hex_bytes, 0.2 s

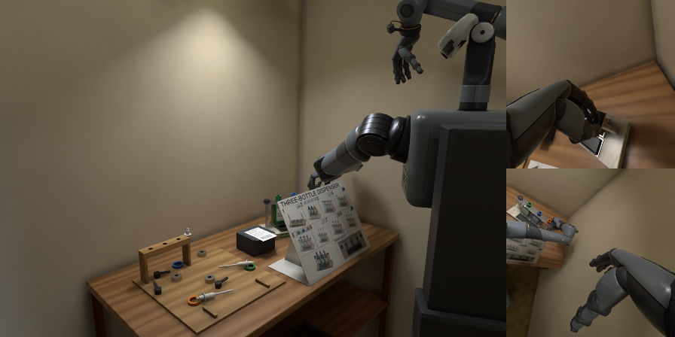R 540 -38 1251, 36 92 -18, -11 23 97, 96, tips 17 -13 122, 29 106 123, 6 107 125, -18 107 121. L 310 484 1601, -2 100 0, 95 1 -32, 23, tips 17 -26 123, 25 -65 125, 6 -66 124, -13 -40 66. Base. Camera 653, 0 23 97, 100 1 0

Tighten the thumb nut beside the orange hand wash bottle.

800800800800800800000800800800800800800800800800800800800800800800800800800F068047957D97F383A7EA80082E7EA8008007F3800800800
